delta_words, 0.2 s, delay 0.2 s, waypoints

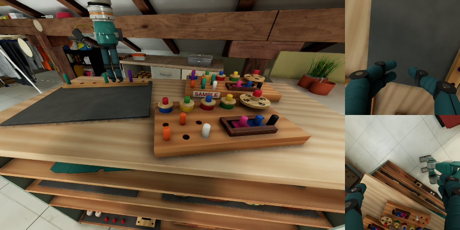R 386 -96 -123, 0 100 0, -85 0 -53, 126, tips 0 -75 146, 12 74 147, -12 74 147. L -190 130 412, -1 100 -1, -26 1 97, 20, tips 0 19 146, 12 -18 146, -12 -18 146. Base. Head 46 36. Camera 239, 0 59 81, 100 0 0

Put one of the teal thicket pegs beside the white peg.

R away 1 tipaway 0 L left 63 up 3 away 77 tipaway 1 cw 4 open 1t500500500i500500500m500500500 B501500500 E500500
